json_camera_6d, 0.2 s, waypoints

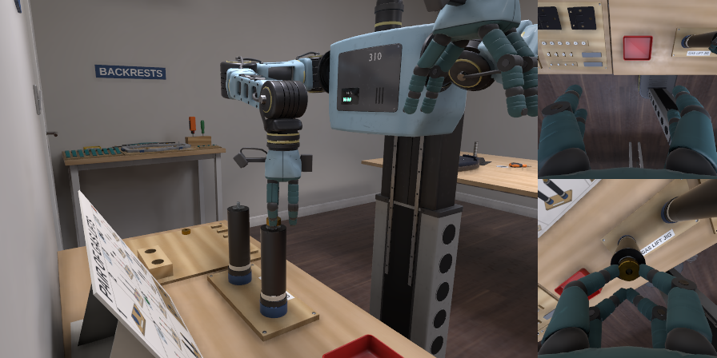R 27 75 679, 1 98 22, 6 -22 97, 19, tips 19 -15 130, 19 20 130, -19 3 130, -19 -6 130. L 242 -92 438, 1 98 21, -51 -18 84, 112, tips 19 66 131, 19 -66 131, -19 -66 131, -19 66 131. Base. Camera 416, 0 -98 -21
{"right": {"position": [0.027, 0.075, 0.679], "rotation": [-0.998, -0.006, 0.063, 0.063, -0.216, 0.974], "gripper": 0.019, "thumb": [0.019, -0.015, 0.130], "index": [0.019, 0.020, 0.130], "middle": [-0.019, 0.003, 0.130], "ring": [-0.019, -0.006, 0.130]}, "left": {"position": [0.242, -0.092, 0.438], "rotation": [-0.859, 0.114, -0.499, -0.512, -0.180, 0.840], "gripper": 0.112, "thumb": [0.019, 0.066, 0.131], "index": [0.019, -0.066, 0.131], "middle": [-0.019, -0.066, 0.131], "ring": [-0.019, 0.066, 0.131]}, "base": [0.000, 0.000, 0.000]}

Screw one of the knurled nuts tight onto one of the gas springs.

{"right": {"position": [0.023, 0.077, 0.669], "rotation": [-0.765, -0.135, 0.630, 0.644, -0.164, 0.747], "gripper": 0.004, "thumb": [0.019, 0.016, 0.111], "index": [0.019, -0.026, 0.096], "middle": [-0.019, -0.039, 0.089], "ring": [-0.019, 0.036, 0.091]}, "left": {"position": [0.242, -0.092, 0.438], "rotation": [-0.859, 0.114, -0.499, -0.512, -0.180, 0.840], "gripper": 0.112, "thumb": [0.019, 0.066, 0.131], "index": [0.019, -0.066, 0.131], "middle": [-0.019, -0.066, 0.131], "ring": [-0.019, 0.066, 0.131]}, "base": [0.000, 0.000, 0.000]}
